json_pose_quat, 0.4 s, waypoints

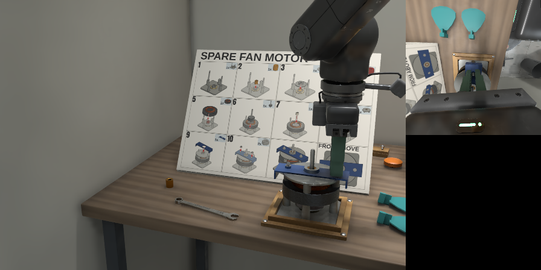R 305 214 100, 0 0 -100, -99 -15 0, 9. Base. Camera -423 157 383, 88 37 -30, 38 -92 -2
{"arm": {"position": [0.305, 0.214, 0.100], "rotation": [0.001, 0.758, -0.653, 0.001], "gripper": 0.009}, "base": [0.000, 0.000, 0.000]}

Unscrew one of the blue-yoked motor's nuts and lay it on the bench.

{"arm": {"rotation": [0.001, 0.901, -0.435, 0.002], "gripper": 0.000}}
